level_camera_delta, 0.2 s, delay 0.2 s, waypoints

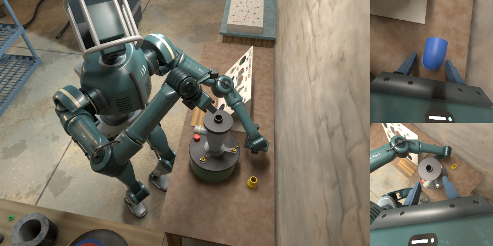R 66 686 620, 41 85 34, 63 0 -78, 54. L 346 1176 773, 15 85 50, 96 -1 -27, 71. Base. Camera 1198, -1 78 62, 100 1 0

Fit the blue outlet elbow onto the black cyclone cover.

R500501500500500500500 L500500500500499500447 B501499500
